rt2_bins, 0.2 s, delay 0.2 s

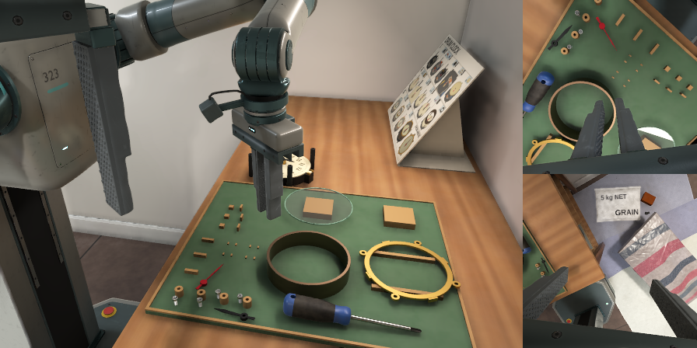R 427 -489 349, 0 0 -100, -58 -82 0, 128. L 511 -82 119, 3 4 -100, -72 70 1, 18. Base. Camera 626 -665 508, -19 86 -48, 98 21 0

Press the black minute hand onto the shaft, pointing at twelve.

0 128 128 128 128 128 128 0 131 92 120 129 127 73 220 128 128 128
